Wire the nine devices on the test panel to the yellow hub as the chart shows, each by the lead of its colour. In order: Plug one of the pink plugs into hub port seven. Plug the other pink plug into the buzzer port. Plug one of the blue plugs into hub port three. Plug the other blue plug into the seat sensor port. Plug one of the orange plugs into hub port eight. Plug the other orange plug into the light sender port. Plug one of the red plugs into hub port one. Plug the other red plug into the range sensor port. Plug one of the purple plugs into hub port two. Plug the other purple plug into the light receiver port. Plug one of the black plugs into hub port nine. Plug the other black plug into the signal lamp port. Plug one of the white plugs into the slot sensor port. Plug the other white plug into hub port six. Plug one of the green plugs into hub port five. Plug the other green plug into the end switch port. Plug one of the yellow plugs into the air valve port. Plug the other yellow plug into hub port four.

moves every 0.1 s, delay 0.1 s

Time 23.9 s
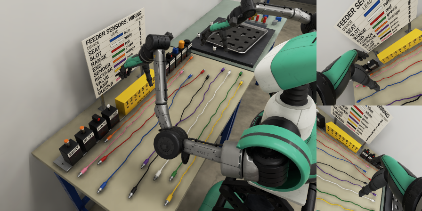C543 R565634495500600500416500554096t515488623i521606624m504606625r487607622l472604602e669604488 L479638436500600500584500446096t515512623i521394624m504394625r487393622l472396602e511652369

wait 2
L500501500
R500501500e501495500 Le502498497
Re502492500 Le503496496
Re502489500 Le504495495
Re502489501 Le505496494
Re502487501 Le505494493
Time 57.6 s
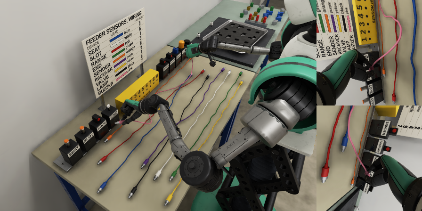C543 R550687559504560580404523487002t515536624i516560625m507545563r490543556l478542551e651648504 L464685425431568476527493404003t515466624i516441626m507455563r490457556l478458551e530640334

R516498517500484494500t501509497i502490497 L534498545499516499500
R516497517501484494500t501511497i502489497 L534498545498516499500
R516498517501484494500t501513496i502487496 L534498546498516500500
R516498518501484494500t501514495i502485495 L534499546499516500500t502489496i502510496
R515498518501483494500t502516494i503483493 L534499545499516499500t502490497
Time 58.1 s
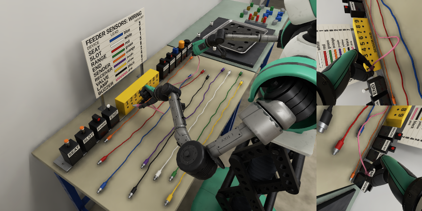C543 R558686568487559579415534460002t515536624i516560626m507545563r490543556l478542551e661634513 L481684450427568494498489401003t515466624i516441626m507455563r490457555l478458551e529644345

R516498518501483494500t502518494i503481493 L533498545499516499500
R516498517500484494500t502515495i502484494 L534498545499517499500t502488496i502511496
R514498517501484494500t502513495i501487495 L534498545499517500500t502486496i502513496
R510498518501483494500t501511496i501488496 L532498545499516500500t502484495i502514495
R503499517501484494500t501508498i501492498 L522499541498517499500t502483494i502516494
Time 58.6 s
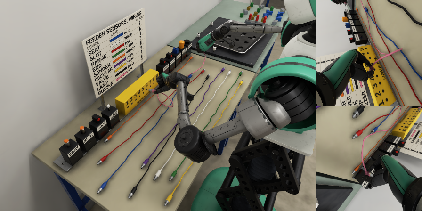C543 R565685577470560574434544439002t515536624i516560625m507545563r490543556l478542551e664625517 L499684474429569514469487406002t515465624i516441626m507455563r490457555l478458551e528645361

R497500515501485494500 L511500535498518499500t502482493i502519493
R493501511501488495500t501508498 L499501523499515499500i503519493
R492500507500492497500i501491497 L492501512500510499500
R495499503 L492500504500505499500e494490503
L497500500500502500500t502485495i503516494
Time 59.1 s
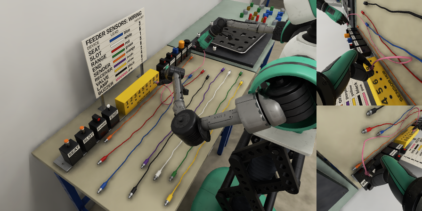C543 R562686583460562567452549427002t515536624i516561626m507545563r490543556l478542551e655627518 L501684489435570529447485416002t515465624i516441626m507455563r490457555l478458551e526640373

R500500500501500500500 Lt501490497i501510496
Lt501492498i501509497
R500500500
Li501509498
hold
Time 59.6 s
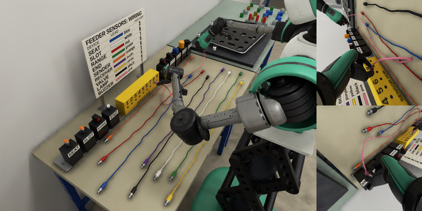C543 R562686584460562568453549427002t515536624i515561625m507545563r490543556l478542551e654628518 L501684489435570529447485417003t515466624i516441626m507455563r490457555l478458551e525638373

hold
L500500499
R500499500
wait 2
R500499499
R500503502499499498500 L500503500
R500510506497498496500 L499510501500501499500
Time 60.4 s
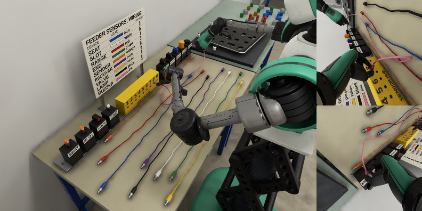C543 R562686584460562568453549427002t515536624i515561625m507545563r490543556l478542551e654628518 L501684488435570529447485417003t515466624i516441626m507455563r490457555l478458551e525638373

R498516507496498495500 L497516502499502499500
R497518506 L495518503
R496517505 L495517504
R496514504 L497514503
R498509503 L498509502
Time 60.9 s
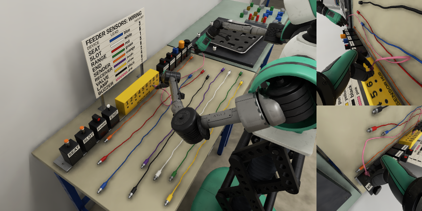C543 R561694586462567564457549424002t515536624i515561625m507545563r490543556l478542551e644630517 L499692490436571530445485418003t515466624i516441626m507455563r490457555l478458551e526640376

R499504501
hold
hold
hold
R500500500501500501500 L499500500501500502500
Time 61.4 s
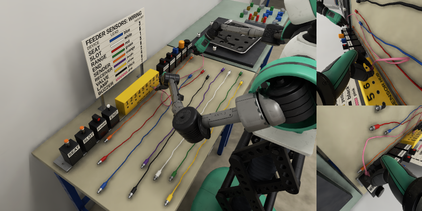C543 R560696587462566564457549424002t515536624i515561625m507545563r490543556l478542551e642631517 L498694490436571530445485418003t515466624i516441626m507455563r490457555l478458551e527640377

R499500501501500502500 L498500500502501503500
R497500501501500502500 L497500501502501502500
R496499502 L496499502
R495499503 L496499503
R496500503 L496500503
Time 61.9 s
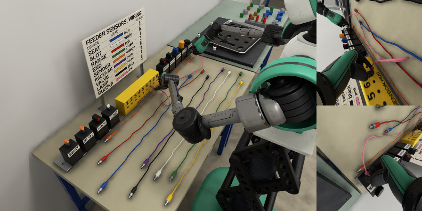C543 R559696588460565565456549425002t515536624i515561625m507545563r490543556l478542551e641632517 L497694491434568532445485418003t515466624i516441626m507455563r490457555l478458551e527640376

hold
hold
R499499500t499508497 L499499500t501489497i502511496
Lt501491497i502509497
hold
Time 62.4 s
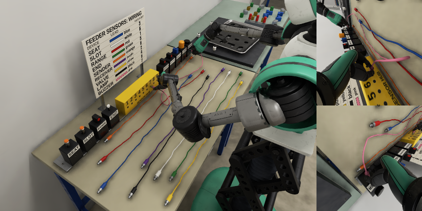C543 R558696588460565565456549425002t515535624i516560625m507545563r490543556l478542551e639631516 L496694491434568532445485418003t516466624i516441626m507455563r490457555l478458551e527640377

Rt500510497i502489497 Li501508497
R498500501t500512496i502487495 L498500501t501487496i502512496r500500501
R496500502t500513496i502486495 L496501502t501486495i502514495
R495500503t501515495i503485494 L495501502t501484494i502516494
R494500503t501519493i503482493 L494501503t501481493i502519492
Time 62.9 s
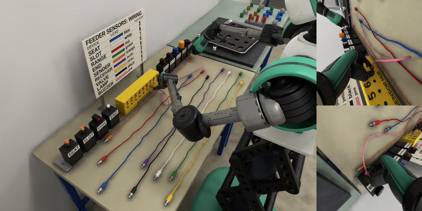C543 R558696589460565565456549425002t515535624i516560625m507545563r490543556l478542551e639631516 L496694492434568532445485418002t516465624i517441626m507455563r490457556l478458551e527640378

R493501503t501522492i503479492 L493500503t501479492i503522491r500500499
R492501503t502525490i504477490 L492500503t502476490i505524489
R492500504t502527488i505474488 L491500503t502473489i505527488
R492500504t502529487i506471486 L491501504t502471487i506529486
R492500505t501529487 L490501504
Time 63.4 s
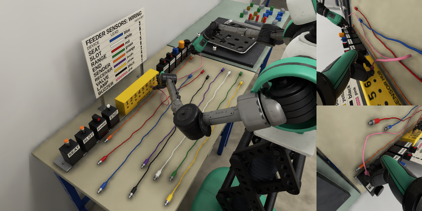C543 R557696589461565565456549425001t516536624i516560625m507545563r490543556l478542551e635631516 L495694492435569532444485418001t517464624i516442625m507455563r490457556l478458551e527639379

R492501505 L490501504
R492501504 L491501504t501471487i506529485
hold
R495500502 L494501502
R499500500 L498501499
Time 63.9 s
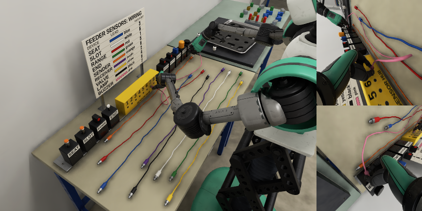C543 R556696590461565565456549425001t516536624i516559625m507545563r490543556l478542551e633631516 L494694493435568532444485418001t517465624i516442625m507455563r490457556l478458551e527638380

R501500499 L500500498
hold
L499500499
Lt501474488i505527487
Lt502471487i506529486
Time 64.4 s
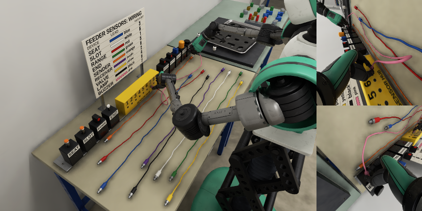C543 R556696590460565565456549425001t516536624i516559625m507545563r490543556l478542551e636631516 L494694493434568532445485418001t516464624i516442625m507455563r490457556l478458551e527639379

Rt500515494i503485494 Lt501485494i503516494
Rt501500500i500499500 Lt501500500i499500500
Rt500499500i500501500 Lt500501500i500499500
Rt500499500i500502500 Lt500501500i500499500
Rt500499500i500502500 Lt500502500i500499500
Rt500498500i500502500 Lt500503500i500498500
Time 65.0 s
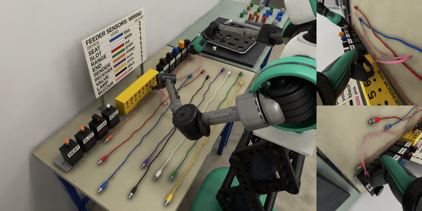C543 R556696589460565565456549425005t516533624i516562625m507545563r490543556l478542551e636631516 L494694492434568532445485418005t516467624i516439626m507455563r490457556l478458551e527639379

Rt499493500i499506500m500499504r500498503l500499503 Lt499506500i499494499m500502503r500502504l500501503
Ri499504500r500497504 Li499493499m500501504r500501504
Rm500499508r500498506l501498506 Li499496499m500501507r500502507l501502506
Rt500499500l500499503 Li500499500l500501503
R502497497l500500503 L504496499t500501500m500500503r500500503
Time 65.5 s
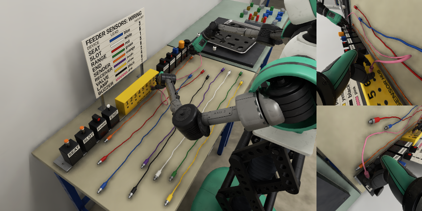C543 R556696589460565565456549425013t515527624i515567625m507543569r490540561l478540555e636631516 L494694492434568532445485418013t515472624i515432625m507456569r490459562l478460555e527639379

R505492492m500500502r500500502l500500502 L509491496m500500502r500500502l500500502
R508487484499503500500m500500502r500500502 L513485486500498500500i500501500m499500502r500500502
R509482474499508500500m500500502r500500502e541492503 L513480473501494500500
R505483469498512502500r500500502l501500501e539490503 L505482462501489500500m500500502r500500502l501500502
R500490471498515503500m500501502 L491490454501486500500m500500502
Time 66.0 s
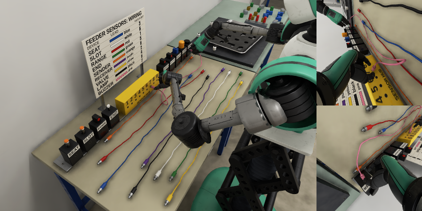C543 R559690582465565568450548428013t515527625i515567625m507543573r490540565l478540558e647630517 L499687485433568529449486415014t515473624i515432625m506457572r490459565l478460558e526640371

R495497475497517503500 L481498451501483500500m500500502
R492499479497518504500l500499501 L476501450502482500500
R492500482496518504500 L477502450502482500500
R493500482496518504500 L478501450502483500500
R494499481497517504500 L478500450501483500500
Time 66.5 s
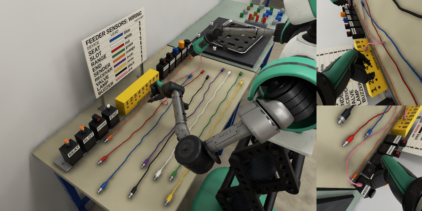C543 R557689570483567572427541445013t515527625i515567625m507544575r490540566l479539559e656628517 L489686458427568510477489403013t515473624i515433625m506457574r490459566l479460559e528644350

R493499481497517504500 L478500450501482500500
R492499481497518505500 L478501450501482500500
R492500481497518505500 L478501451501482501500e506492471
R493500481498517506500 L477501451501483501500
R493500481499517506500 L477500451502483500500
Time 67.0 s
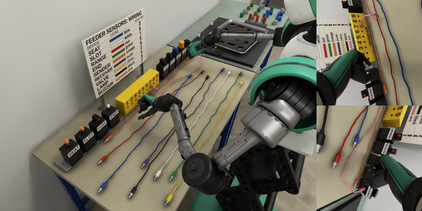C543 R554688560500570571410532469013t515527625i515567625m507544575r490540566l478539560e655633515 L478686431427567489508492401013t515473624i515433625m506457574r490459566l479460559e532642333

R493500480499517506500 L478501450501483500500
R493500480500517506500 L478501450501482500500
R493501480501517506500 L477501450501482500500
R492500480502518506500 L477501450501483500500
R492500480503518506500 L477500450501483500500
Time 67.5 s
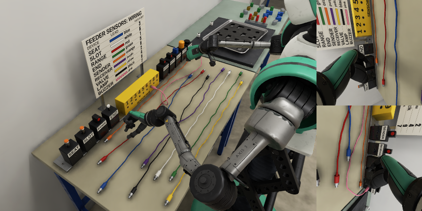C543 R551689550514572568402521498013t515527625i515567625m507544575r490540566l478539560e652641510 L466687404434568469538495408013t515473624i515433625m506457574r490459566l479460559e535636320

R493500480503517506500 L477500450502482500500
R493501480503517506500 L478500450502482500500
R493501480504517505500 L478501450501483500500
R493503481504517505500 L477501450501483500500e500485490
R493506483503517505500 L477501450501483500500
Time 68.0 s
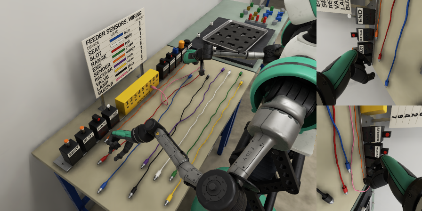C543 R548689539528570566405510530013t515527625i515567625m507544575r490540566l478539560e643651502 L455687377446570452564498424013t515473624i515433625m506457574r490459566l479460559e537629312

R494513486503517505500 L480508456501482501500
R495520488502517504500 L485521467501482500500
R496524492502514503500 L491529481501484500500
R498522497501510503500 L496527493501489500500
R500516500501506502500 L499519500501494500500
